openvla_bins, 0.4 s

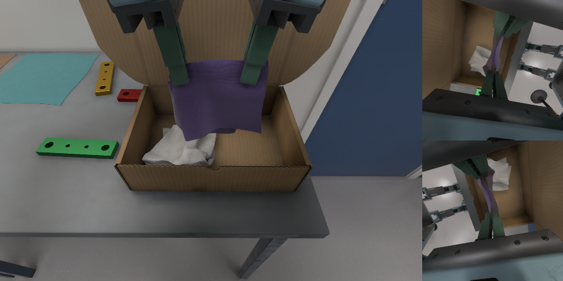R 49 -89 263, -15 63 76, 2 -77 64, 4. L -40 -88 263, 14 63 76, -2 77 -64, 4. Base. Head 0 50. Camera 348, 0 -64 -77

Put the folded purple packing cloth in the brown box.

128 128 128 128 128 128 15 128 128 128 128 128 128 13 128 109 128 128 128
